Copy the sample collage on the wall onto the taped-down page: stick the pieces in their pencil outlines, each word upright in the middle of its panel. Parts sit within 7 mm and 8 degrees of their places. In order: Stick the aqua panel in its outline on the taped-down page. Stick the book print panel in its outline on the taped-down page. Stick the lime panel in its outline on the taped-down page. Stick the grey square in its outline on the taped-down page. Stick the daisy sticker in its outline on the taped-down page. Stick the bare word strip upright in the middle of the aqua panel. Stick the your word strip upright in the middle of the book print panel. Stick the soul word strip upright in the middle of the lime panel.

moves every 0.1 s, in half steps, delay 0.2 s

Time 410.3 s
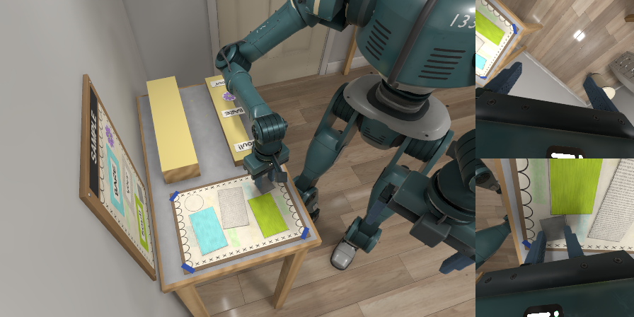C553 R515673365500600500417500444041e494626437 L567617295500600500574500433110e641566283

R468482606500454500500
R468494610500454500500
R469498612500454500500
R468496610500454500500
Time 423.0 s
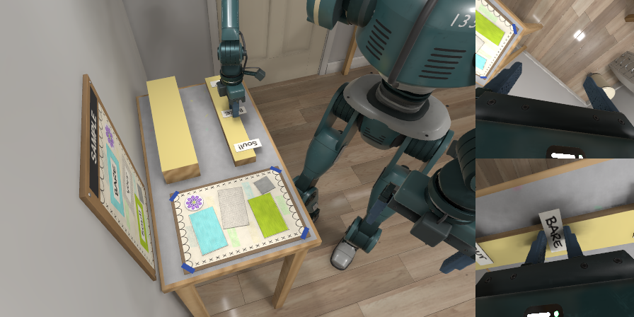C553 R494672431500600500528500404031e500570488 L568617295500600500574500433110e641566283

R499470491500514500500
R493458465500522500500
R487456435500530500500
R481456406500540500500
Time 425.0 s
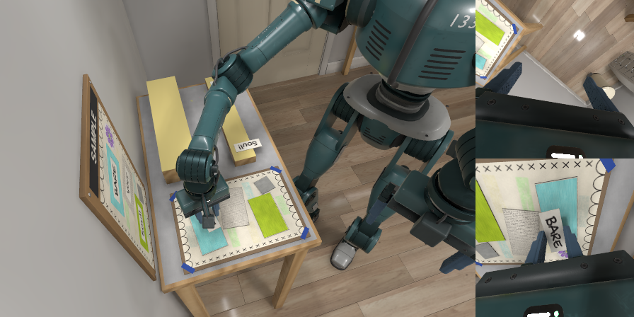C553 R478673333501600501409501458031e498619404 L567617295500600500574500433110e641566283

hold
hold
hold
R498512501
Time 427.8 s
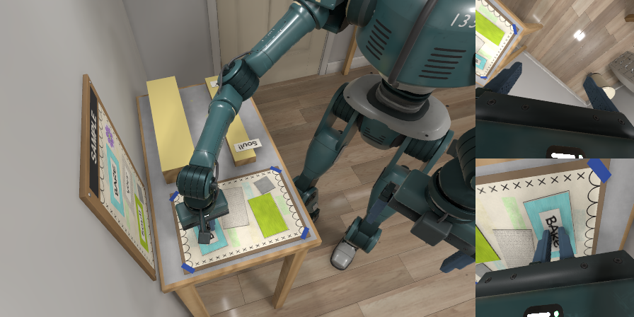C553 R477678330500600500407500462014e500619401 L568617295500600500574500433110e641566283

R501460518500490500500
R502444538500482500500
R501440572500474500500
R501444599500466500500
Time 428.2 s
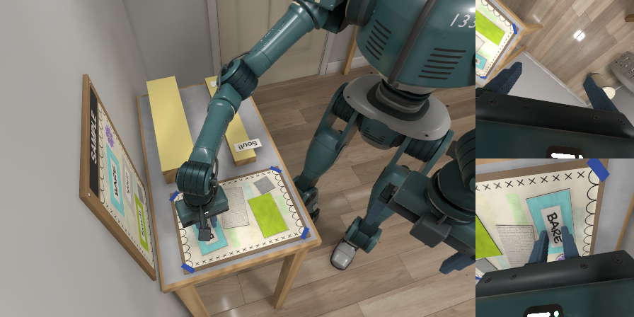C553 R477673333500600500409500458032e497619407 L567617295500600500574500433110e641566283

R504450616500464500500
R506456620501464497500
R506470622501462497500
R505482625502462499500
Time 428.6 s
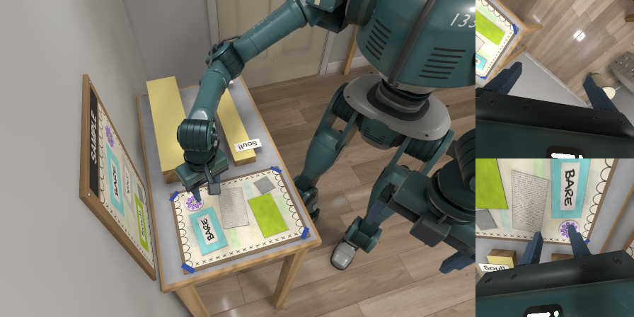C553 R478661355499600499422499437045e489617431 L567617295500600500574500433110e641566283

R505494630502464499500
R505498630502464499500
R506500627502464499500
R506500627501462497500
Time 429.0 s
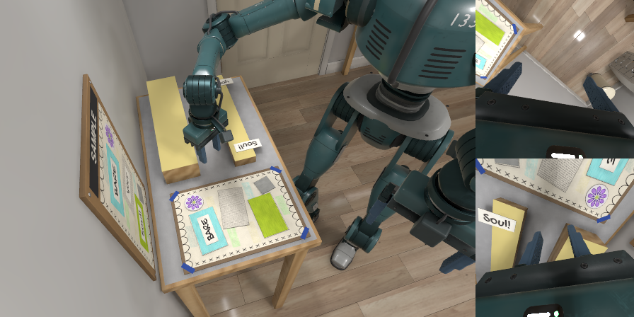C553 R479657382499600499442499418045e489609459 L567617295500600500574500433110e641566283

R506502627501462497500
R507504629500464500500
R506506627500464500500
R506508627502464499500
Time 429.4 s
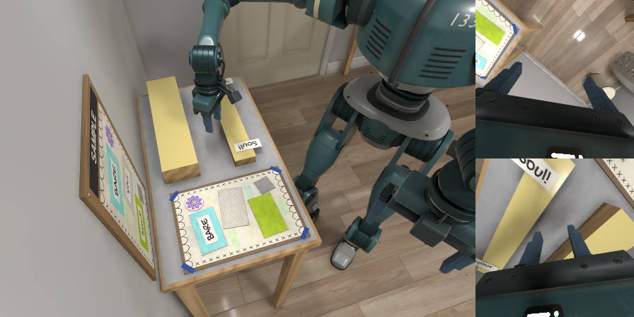C553 R480658409500600500468500405045e495584484 L567617295500600500574500433110e641566283

R504512623500464500500
R506518622500464500500
R505520625500464500500e545428508
R505522621500464500500e538452510
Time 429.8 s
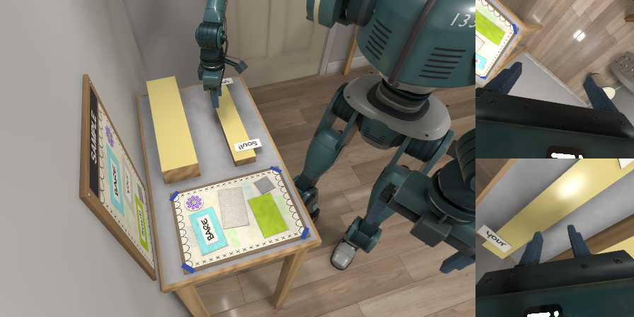C553 R482660437499600500495500400045e506555490 L567617295500600500574500433110e641566283

R504522607500468500500
R503524591500472500500
R503522563500480500500
R502516538502486499500
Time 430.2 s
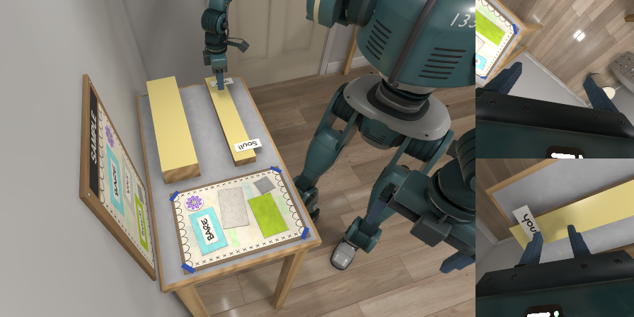C553 R483665462500600500520500402045e512548491 L567617295500600500574500433110e641566283

R501510521
hold
hold
hold
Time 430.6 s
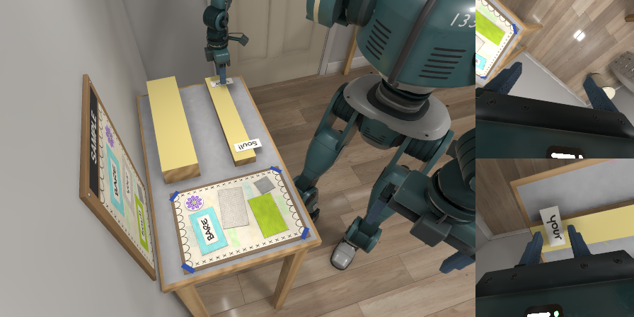C553 R483668469500600500528500404045e512548492 L567617295500600500574500433110e641566283

hold
R500512500
R502524499
R502524499
R500516500
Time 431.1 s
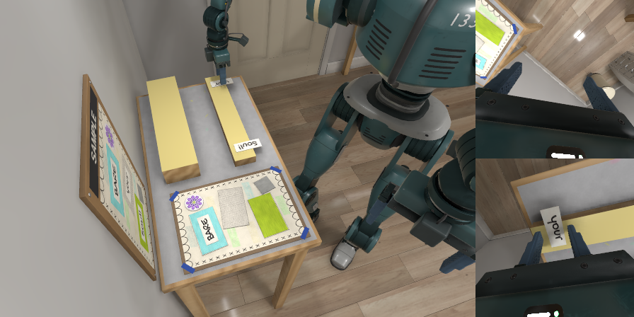C553 R483670469500600500528500404045e511550492 L567617295500600500574500433110e641566283

R501508502
hold
hold
R500504500500500500477
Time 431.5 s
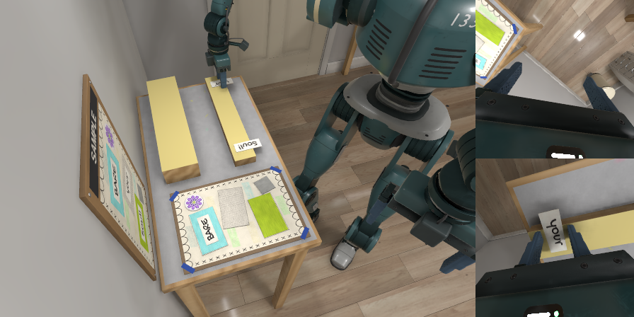C553 R483672469500600500528500404045e510551491 L568617295500600500574500433110e641566283

hold
hold
hold
hold
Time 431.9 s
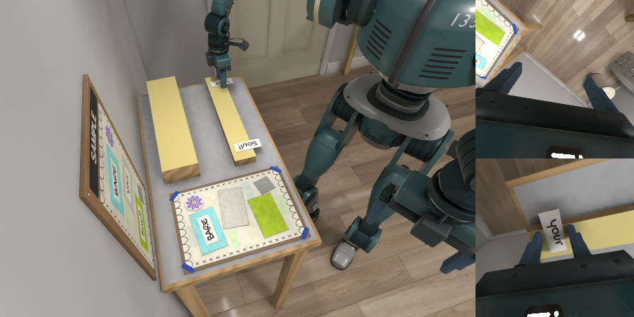C553 R483672469499600501528501404045e510551491 L568617295500600500574500433110e641566283

R500504500
hold
hold
hold
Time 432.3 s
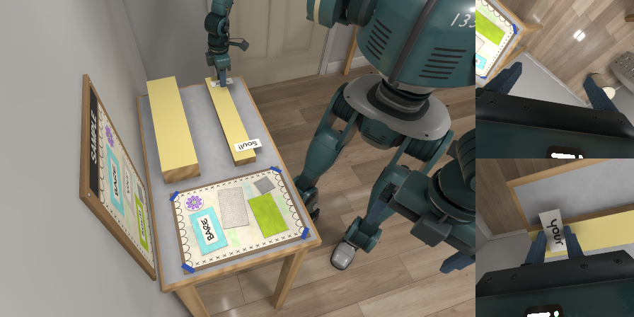C553 R483672469499600501528501404031e510551491 L568617295500600500574500433110e641566283

hold
R501488497499506498500
R501472490499512498500
R501460467500520500500
R505462439500528500500
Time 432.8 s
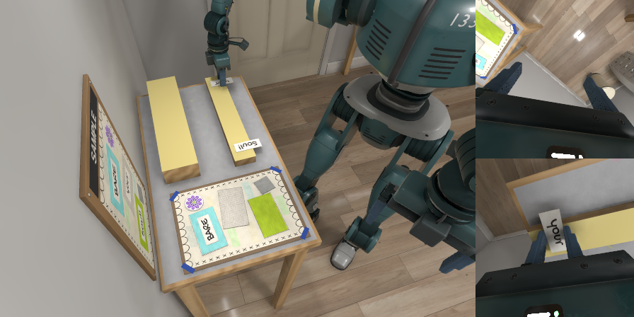C553 R483669468500600500524500403031e511549491 L567617295500600500574500433110e641566283

R507468407500536500500
R509476387500542500500
R511480377500546500500
R509482378500546500500
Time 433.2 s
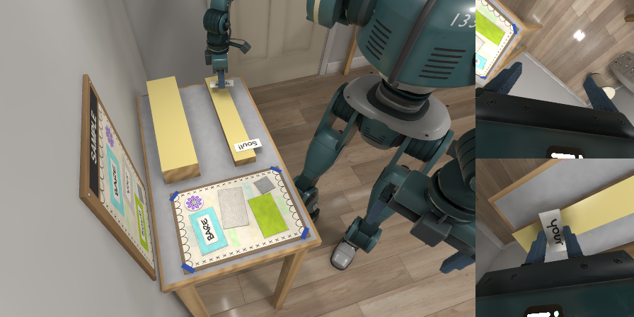C553 R485662450500600500498500400031e509550490 L567617295500600500574500433110e641566283

R509482378500544500500
R508482377500546500500
R507484379500546500500
R509486378500546500500
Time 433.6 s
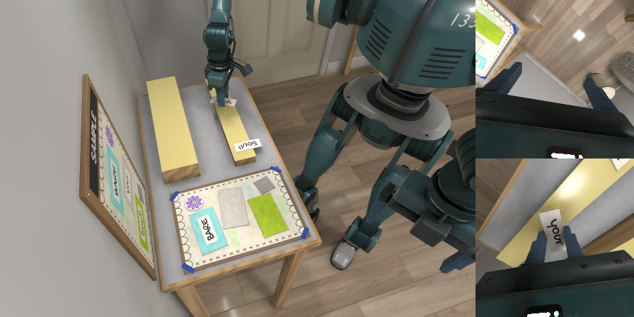C553 R487658423500600501465501406031e500569488 L567617295500600500574500433110e641566283

R511488377500544500500
R509492376500544500500e467638394
R511496374500544500500e475612375
R512500376500544500500
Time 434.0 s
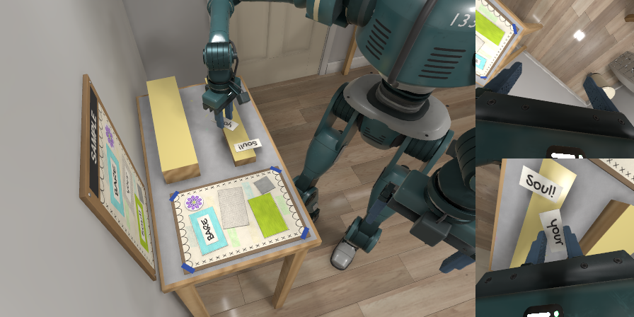C553 R489656396500600500436500423031e491603471 L567617295500600500574500433110e641566283

R513510378500544500500
R512520379500544500500e498538375
R511540386499544503500e504526390
R509556394498544501500
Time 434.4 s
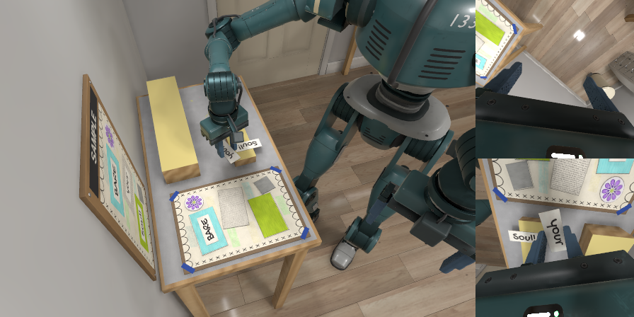C553 R491658370501600501414501449031e489618442 L567617295500600500574500433110e641566283

R509566413498540501500
R507562433498532501500
R506550455498524501500
R501534471498516501500
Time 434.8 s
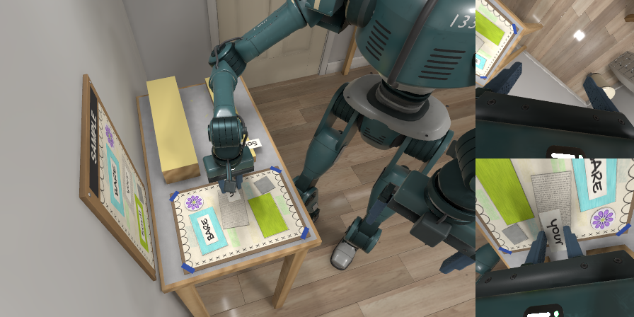C553 R493670350500600501403500476031e494624424 L567617295500600500574500433110e641566283

R502520487
R501508497499502498500
hold
R498500501500500500500
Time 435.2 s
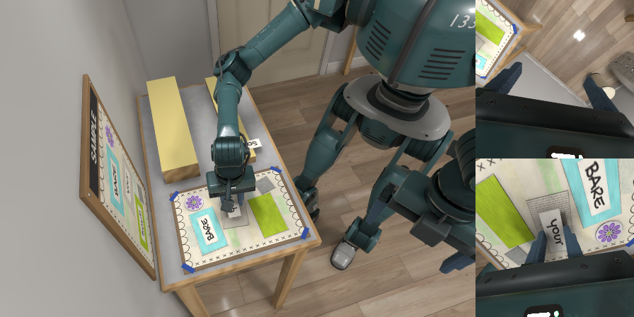C553 R493675346500600500401500483031e496626421 L567617295500600500574500433110e641566283

R500502500
R500510500
R500520500500502500500
R500520500
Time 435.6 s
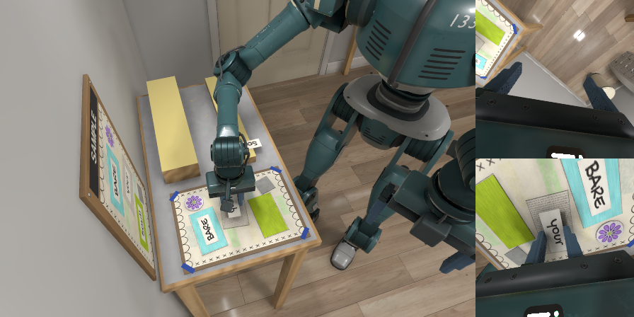C553 R493676346500600500401500484031e496626421 L567617295500600500574500433110e641566283

R500514500500500500510
R500508500500500500507
hold
hold
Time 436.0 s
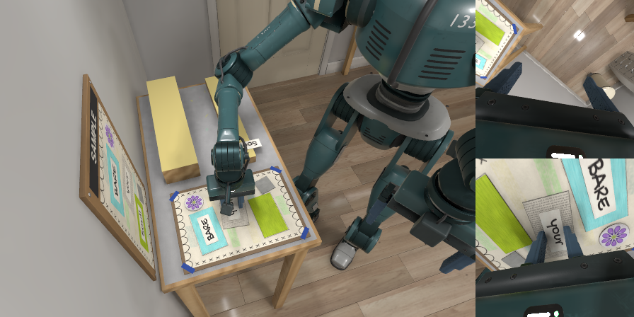C553 R493679346500600500401500484038e497627421 L567617295500600500574500433110e641566283

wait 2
R500492500
R500486500500500500476
hold
R500496500
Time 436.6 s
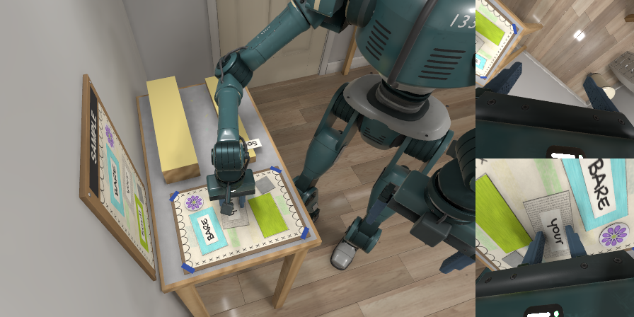C553 R493677346500600500401500484036e496626421 L567617295500600500574500433110e641566283

hold
hold
hold
R500502500
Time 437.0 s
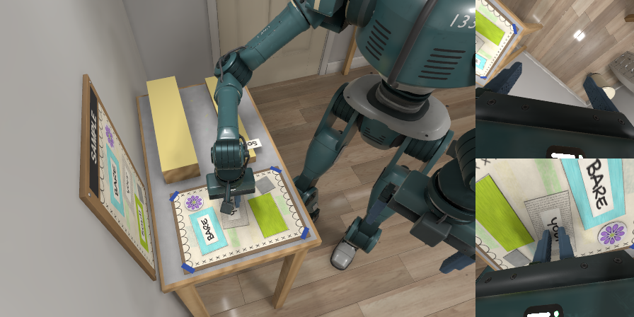C553 R493677346500600500401500484014e496626421 L567617295500600500574500433110e641566283

R500512500
R500522500
R502518499
hold
hold
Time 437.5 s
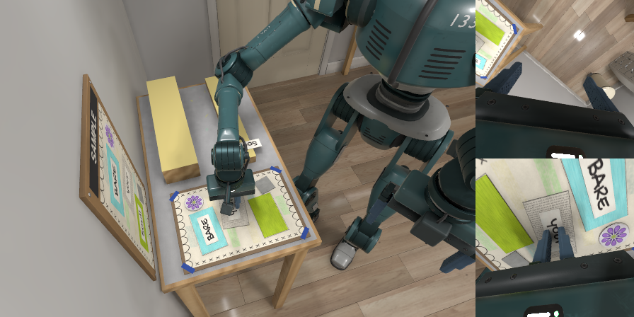C553 R493678347499600500401499485014e497627421 L568617295500600500574500433110e641566283

R500498500
R500484500499498498531
R502470503500486500500
R502464511498474501500
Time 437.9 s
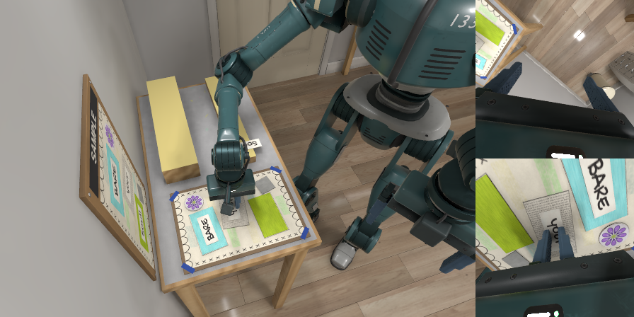C553 R493677346500600500401500484017e496626421 L567617295500600500574500433110e641566283

R505466525498462501500
R509470539500452500500
R511476549502448499500e486488543
R513484553502446499500
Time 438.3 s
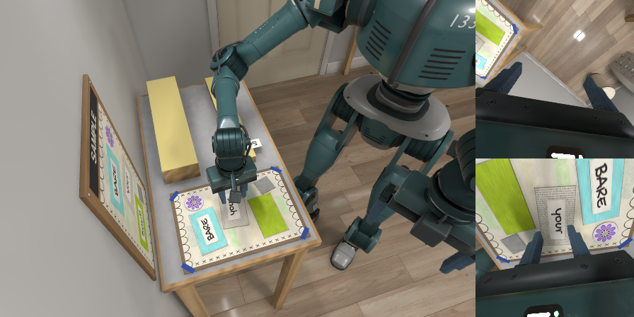C553 R494670351499600500409499458045e493623426 L567617295500600500574500433110e641566283

R514490555500448500500
R512492556500448500500
R513494557500448500500
R513496557500448500500
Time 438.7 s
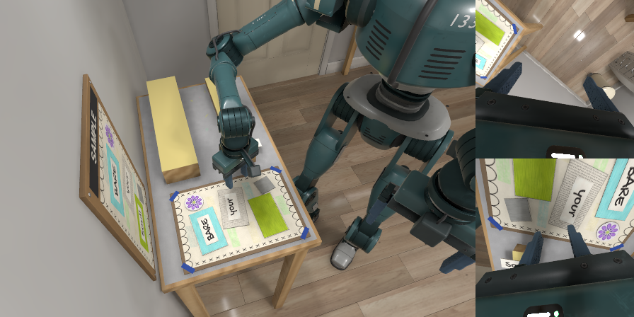C553 R497667363499600500433499426045e490619437 L567617295500600500574500433110e641566283

R514496555500448500500
R512496556502448499500
R512498556502450499500
R513498557500448500500
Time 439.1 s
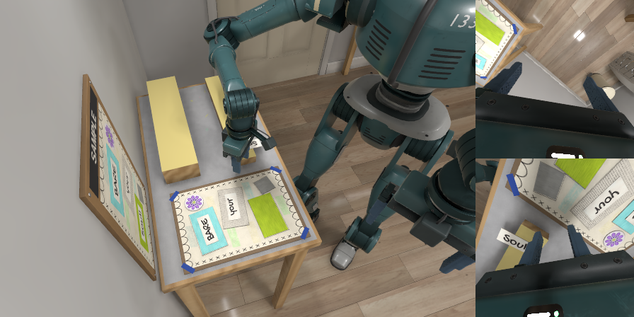C553 R500666376499600500467500406045e488614449 L567617295500600500574500433110e641566283

R514500555500448500500
R514504555500450500500
R511510549500456500500
R507510540500462500500
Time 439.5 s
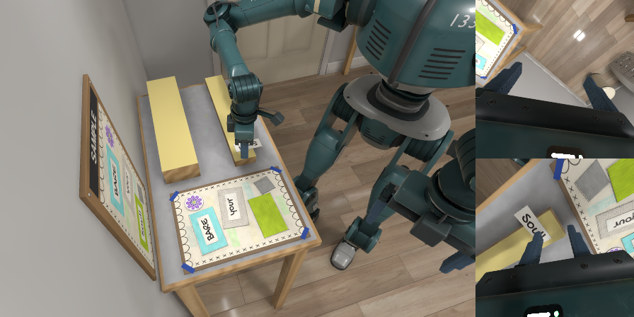C553 R503666388499600500505500400045e489608461 L567617295500600500574500433110e641566283

R506510526502472499500
R506508518502482499500
R502504508500492500500
R499502503
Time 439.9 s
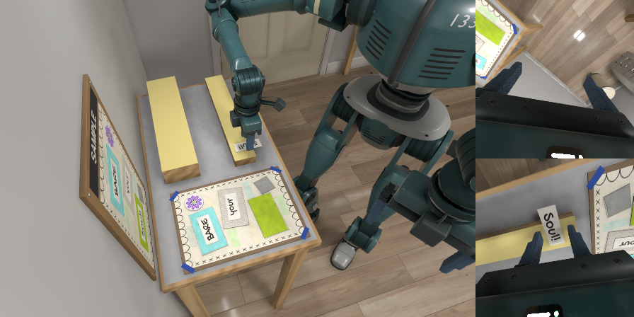C553 R505668394500600500527500404045e490604467 L567617295500600500574500433110e641566283

hold
hold
R500512500
R503524501
R502524499
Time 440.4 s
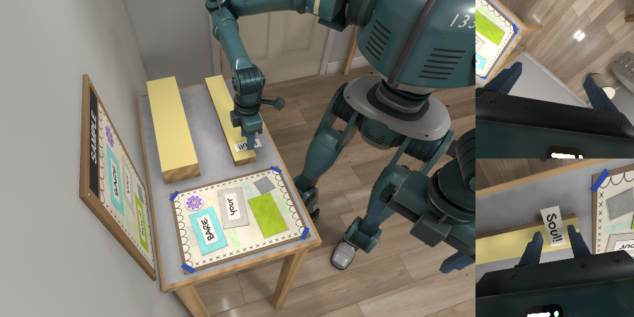C553 R504669395499600500528500404045e490604467 L567617295500600500574500433110e641566283

R500518500
hold
hold
R500504500500500500477
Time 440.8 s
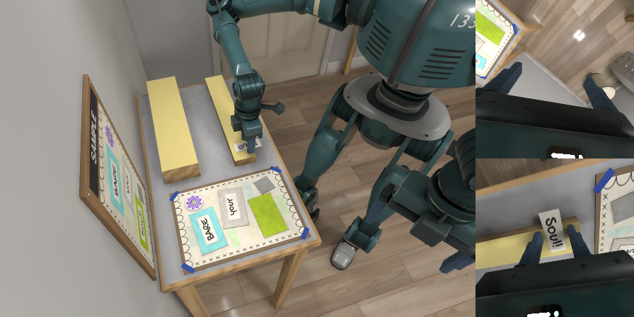C553 R505673395499600500528500404044e490606467 L567617295500600500574500433110e641566283

hold
R499504498499500498500
R500504500
hold
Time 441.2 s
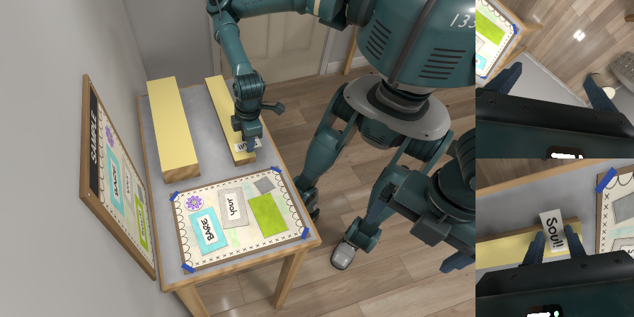C553 R505673395499600500528500404031e490606467 L567617295500600500574500433110e641566283

hold
R499494498499508498500
R501482495499516498500
R502470485500526500500
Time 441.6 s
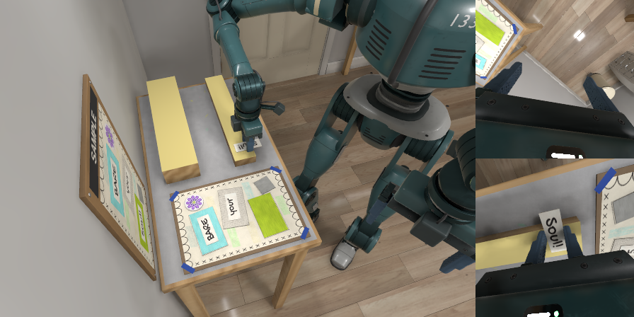C553 R505672395500600500526500403031e490606467 L567617295500600500574500433110e641566283

R506464471501536502500
R510472447500546500500
R515484431500552500500
R516494421500556500500
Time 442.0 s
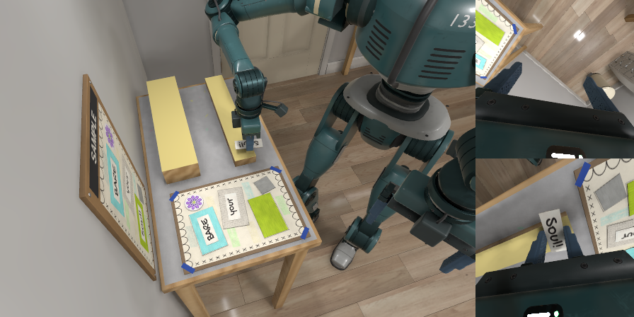C553 R506666388500600500500500400031e489609461 L567617295500600500574500433110e641566283

R517502420500556500500
R518508421500556500500
R517510423500556500500
R517514423500556500500
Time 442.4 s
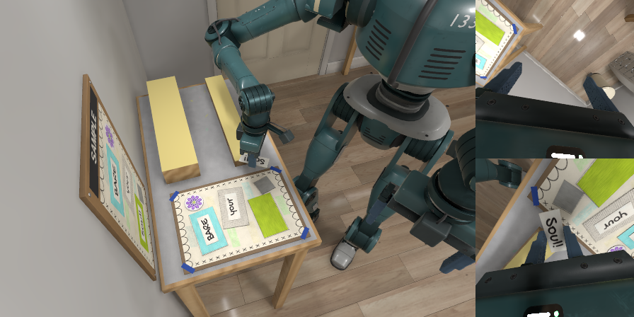C553 R510666371500600500459500409031e490619442 L567617295500600500574500433110e641566283

R516518425500556500500
R517520423498558501500
R516520425498556501500
R515522435500548500500
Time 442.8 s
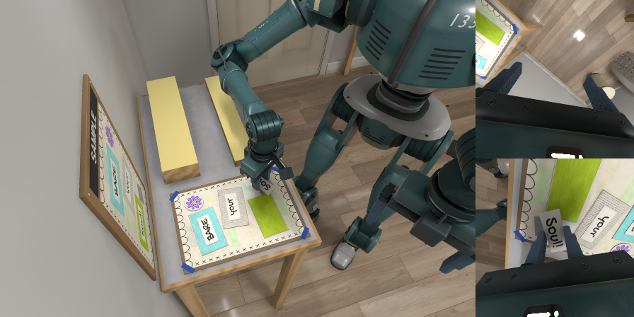C553 R513670354500600500424500434031e495626425 L567617295500600500574500433110e641566283

R512520446500540500500
R508516463498530501500e525516468
R505512476498520501500
R503508489500510500500
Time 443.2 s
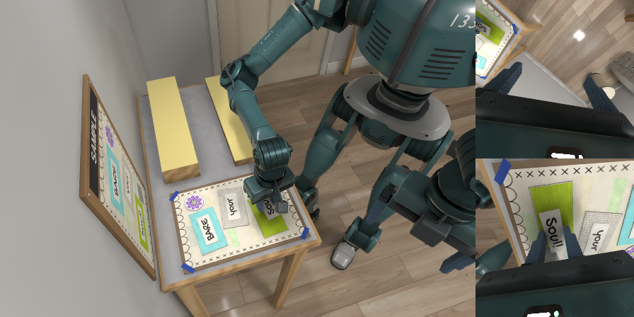C553 R516674342500600500408500461031e502630414 L567617295500600500574500433110e641566283

R500502496
hold
hold
R502510499
R502520499500502500500
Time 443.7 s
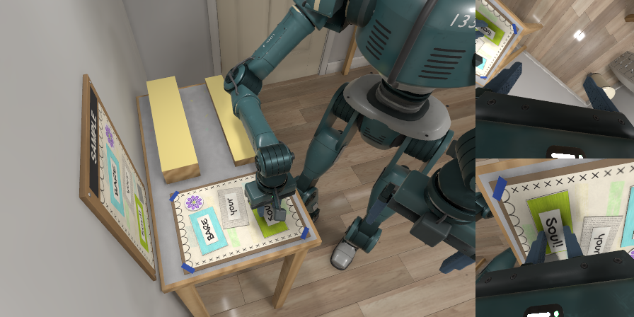C553 R516675341500600500406500465031e503631413 L567617295500600500574500433110e641566283

R502522499
R500514500500500500510
R500508500500500500507
hold
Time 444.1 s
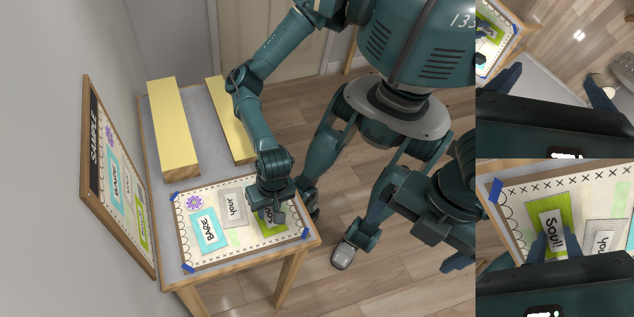C553 R516679340500600501406500466035e504631413 L567617295500600500574500433110e641566283

hold
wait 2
R500494500
R500486500499500498476
hold
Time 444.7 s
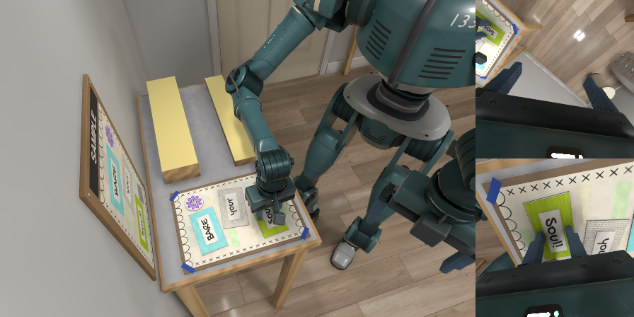C553 R516679340500600500406500466038e504631413 L567617295500600500574500433110e641566283

R500496500500500500500
hold
R500502500
R500512500
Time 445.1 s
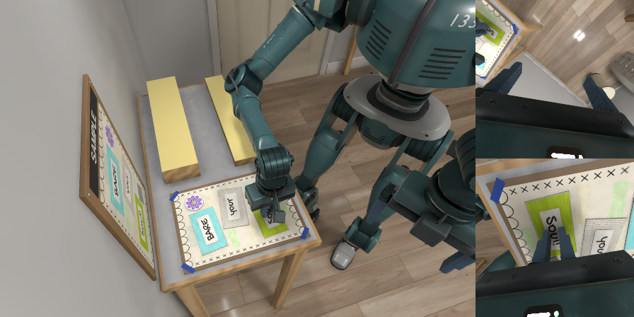C553 R516677340500600500406500466014e503631413 L567617295500600500574500433110e641566283

R500522500
R500518500
hold
hold
